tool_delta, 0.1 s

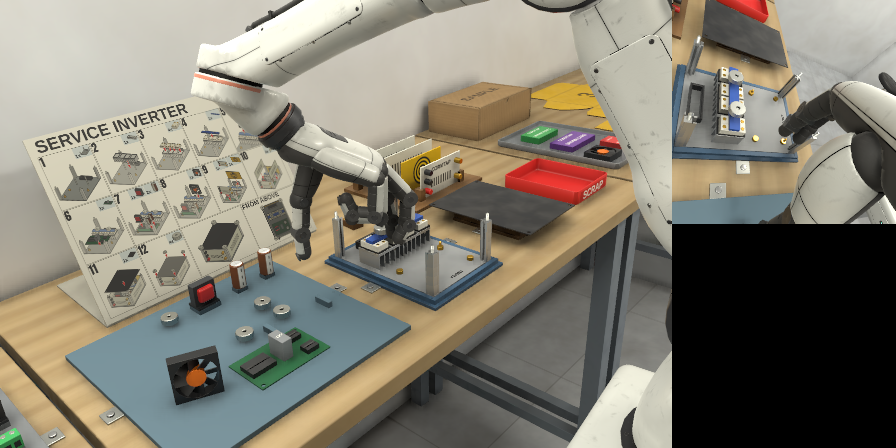R -11 414 844, 2 100 0, 97 -2 25, 118, tips 21 -2 177, 33 136 180, 9 138 178, -14 57 94, -31 55 84. Base. Camera 512, -3 42 91, 100 7 0

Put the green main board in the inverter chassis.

R460463501501500482484t500512500i500496498m500487500r500500500l501500500 B500500500
